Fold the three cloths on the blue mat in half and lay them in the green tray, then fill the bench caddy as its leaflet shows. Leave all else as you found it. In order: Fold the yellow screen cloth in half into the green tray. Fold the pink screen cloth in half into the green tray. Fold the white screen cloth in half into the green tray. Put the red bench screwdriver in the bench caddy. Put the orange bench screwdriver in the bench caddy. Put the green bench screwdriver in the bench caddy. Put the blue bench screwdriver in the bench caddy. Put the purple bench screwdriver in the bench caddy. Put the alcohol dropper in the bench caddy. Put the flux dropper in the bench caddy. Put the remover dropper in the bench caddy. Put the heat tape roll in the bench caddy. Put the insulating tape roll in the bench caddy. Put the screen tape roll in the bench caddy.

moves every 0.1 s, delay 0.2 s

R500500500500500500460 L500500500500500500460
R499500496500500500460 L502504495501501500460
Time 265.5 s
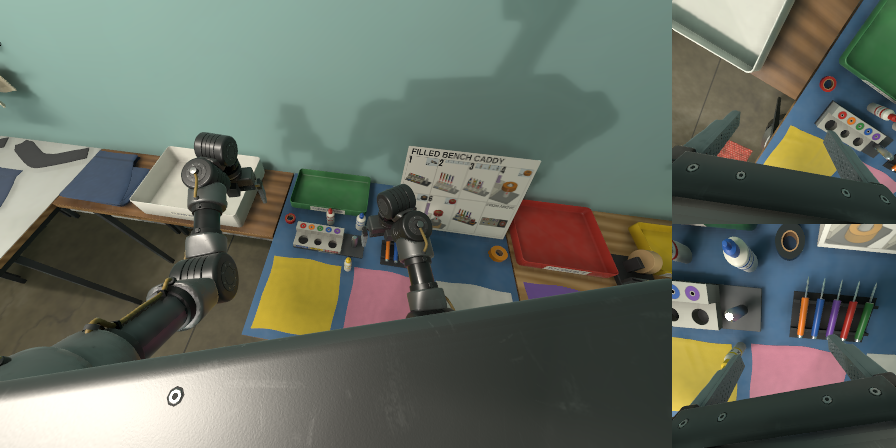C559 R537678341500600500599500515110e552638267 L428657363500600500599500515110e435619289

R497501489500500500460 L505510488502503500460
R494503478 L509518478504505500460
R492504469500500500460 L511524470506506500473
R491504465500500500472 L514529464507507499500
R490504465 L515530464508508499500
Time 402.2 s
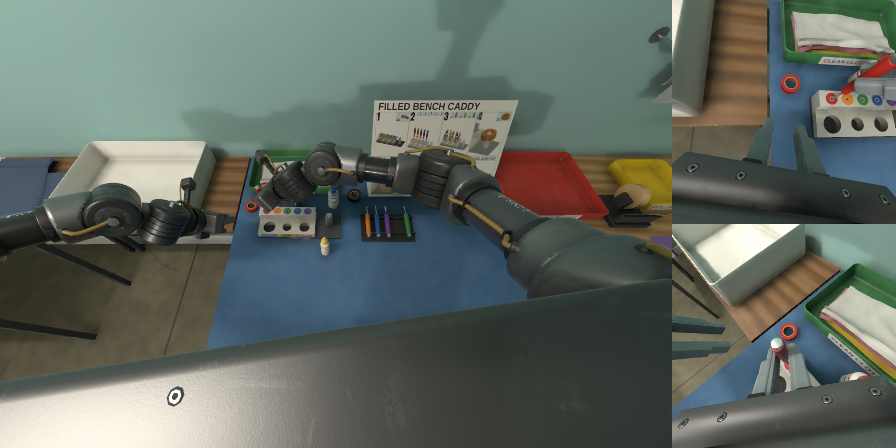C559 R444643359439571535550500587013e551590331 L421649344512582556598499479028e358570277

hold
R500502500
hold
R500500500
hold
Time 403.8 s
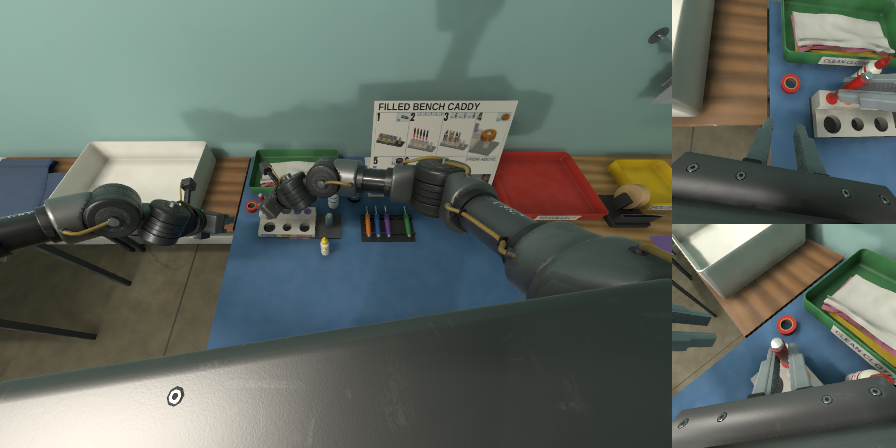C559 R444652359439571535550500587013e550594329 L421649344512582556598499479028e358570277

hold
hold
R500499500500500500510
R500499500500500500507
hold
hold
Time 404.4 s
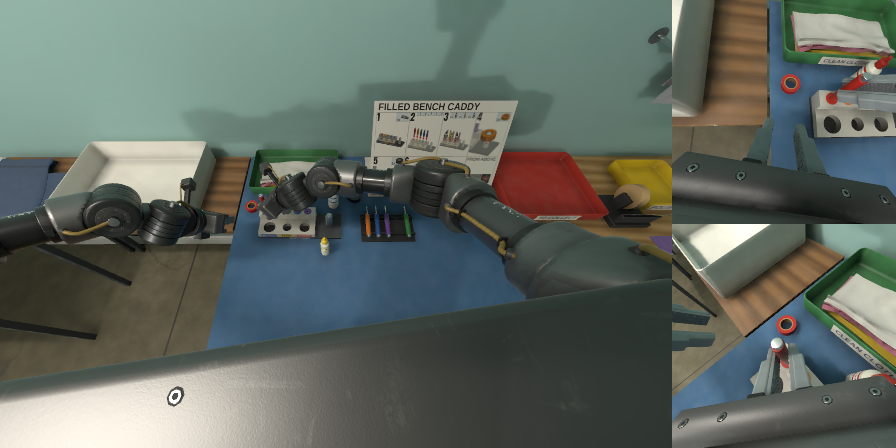C559 R444652359439571535550500587013e550594329 L421649344512582556598499479028e358570277

hold
hold
hold
hold
R502498499
R504496497
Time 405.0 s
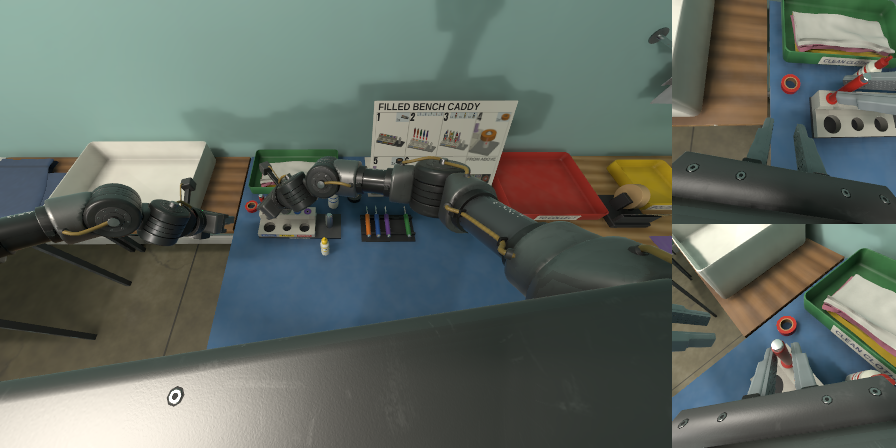C559 R444652359439571535550500587020e550594329 L421649344512582556598499479028e358570277

R507492496
R510489494
R512487494
R514487493501498498500
R518489494503495494500
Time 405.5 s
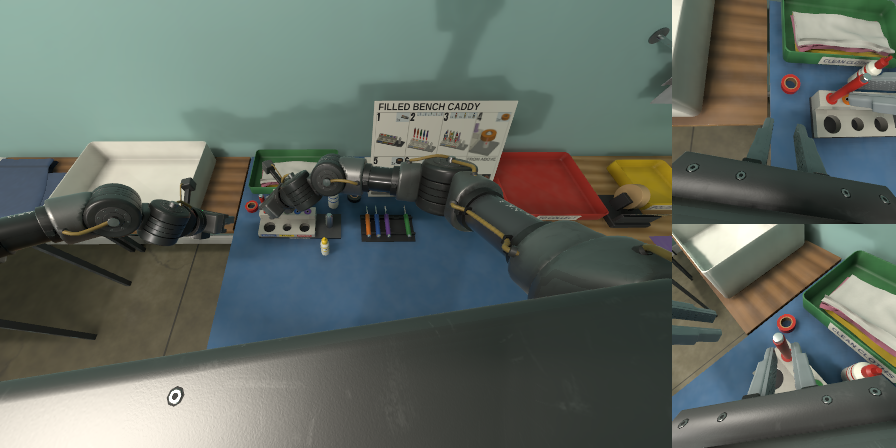C559 R447648357439571535550500587020e553593329 L421649344512582556598499479028e358570277

R521492495505491491500
R522496497506488489500e508480511
R521498497507487488500
R522498498508487487500
R521499498507487487500
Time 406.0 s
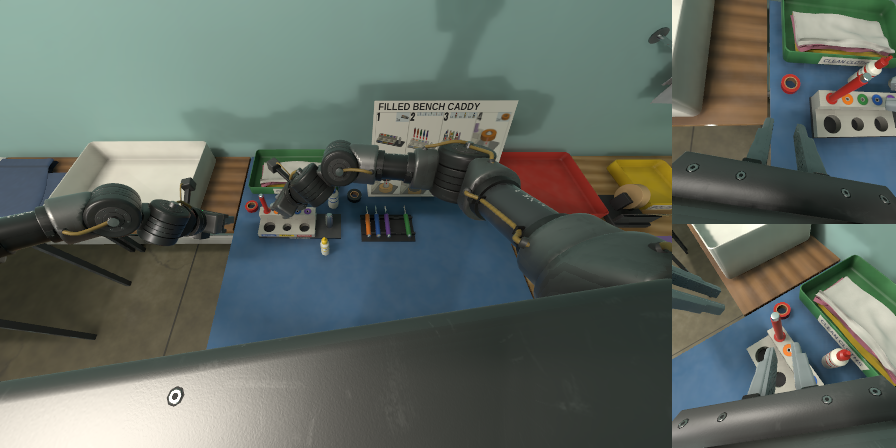C559 R457644355444576533537487592020e559588333 L421649344512582556598499479028e358570277

R521499498507487486500
R521499498507488486500
R522499498507487487500
R522498498507487487500
R522498498507487487500
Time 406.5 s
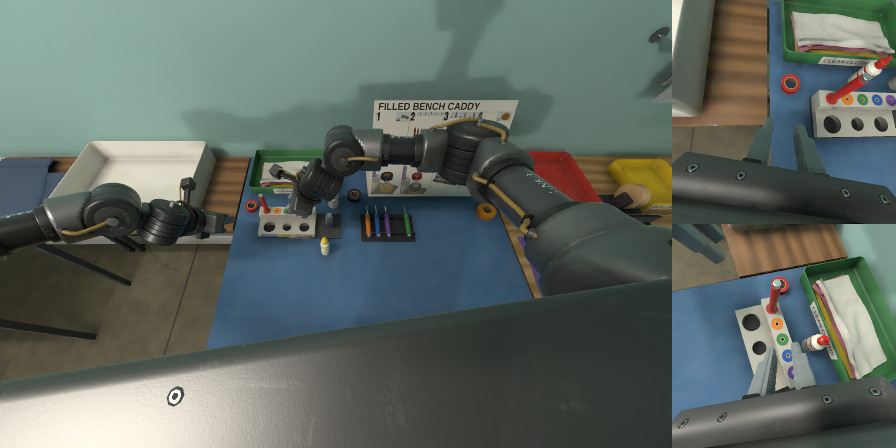C559 R469643354456584532507468594020e562577337 L421649344512582556598499479028e358570277

R522498499508487487500
R521499499507488487500e499482505
R522499499507488487500
R521497499507488487500
R522498499507487487500
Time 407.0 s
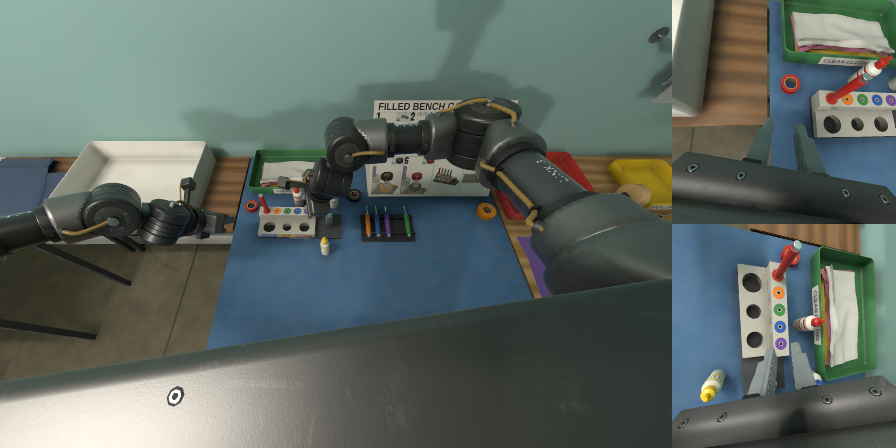C559 R479643353467588534481458589020e562571339 L421649344512582556598499479028e358570277

R521498499507487487500
R521498499507487487500
R521500498507487487500e495482503
R522503499508488487500e494479504
R522506499508488487500e492484502
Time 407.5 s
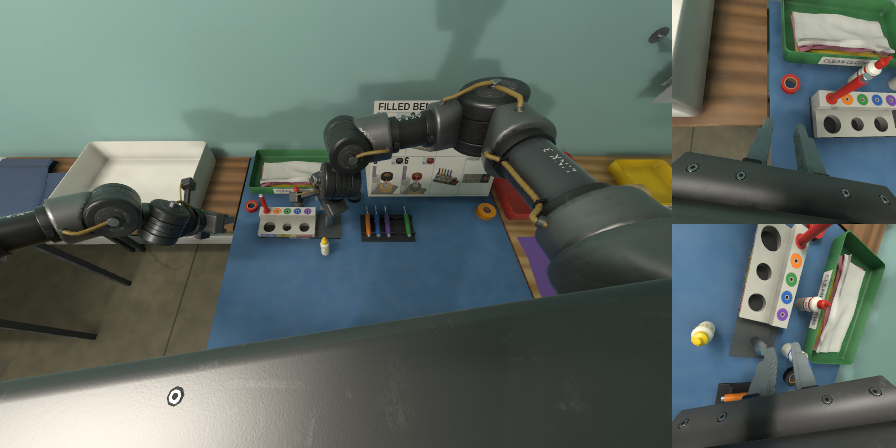C559 R490642353478589540451455575020e562564341 L421649344512582556598499479028e358570277

R522509499507487487500e492488500
R523510499507487487500e491488500
R523510499507487487500e492492500
R523511499507488487500
R523511499507488487500
